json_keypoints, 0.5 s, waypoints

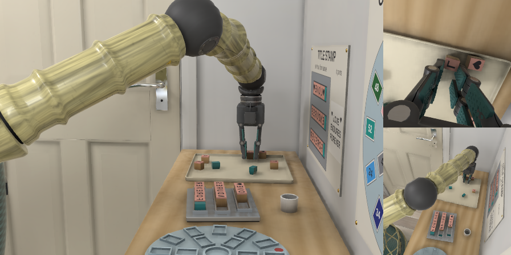R 892 56 832, 0 -1 -100, 80 -61 0, 21. Camera 147 -1005 1150, 45 87 -18, 89 -46 -1
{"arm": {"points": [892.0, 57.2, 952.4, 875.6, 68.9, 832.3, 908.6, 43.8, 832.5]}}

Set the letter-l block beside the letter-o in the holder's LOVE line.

{"arm": {"points": [891.0, 56.1, 978.6, 876.3, 66.7, 858.5, 906.3, 43.9, 858.7]}}
